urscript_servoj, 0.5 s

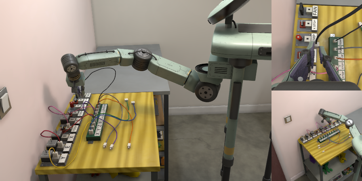R joints 5 113 -105 51 87 -107 110, 881 104 139, 16 -50 -85, -95 -32 1, 12. Torso joints 610. Base. Camera 155 1284 754, 30 -86 -42, -95 -31 -5
servoj([0.0951, 1.9709, -1.8274, 0.8980, 1.5258, -1.8612, 1.9171])
rq_move(230)
set_torso([0.610])
set_base([0.000, 0.000, 0.0000])

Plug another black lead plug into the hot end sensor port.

servoj([-0.0581, 1.8287, -1.9812, 0.6206, 1.3480, -1.7706, 1.8241])
rq_move(255)
set_base([0.000, 0.000, 0.0002])
